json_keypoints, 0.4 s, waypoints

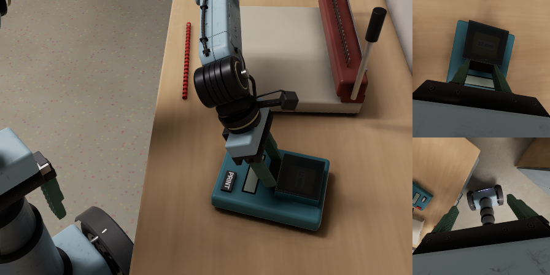R 417 -28 306, 0 0 -100, 0 -100 0, 110. L 435 405 67, 41 24 -88, 52 -86 1, 50. Camera 755 -42 763, -49 44 -75, 68 74 -1
{"right": {"points": [417.0, -27.7, 425.6, 417.0, 37.4, 305.6, 417.0, -92.6, 305.5]}, "left": {"points": [386.3, 376.9, 172.4, 453.4, 375.4, 67.0, 417.3, 435.2, 66.2]}}

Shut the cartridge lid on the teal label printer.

{"right": {"points": [417.4, -27.2, 425.4, 417.4, 37.8, 305.4, 417.3, -92.2, 305.4]}, "left": {"points": [386.9, 376.8, 173.1, 458.3, 369.0, 67.8, 413.3, 442.1, 66.9]}}
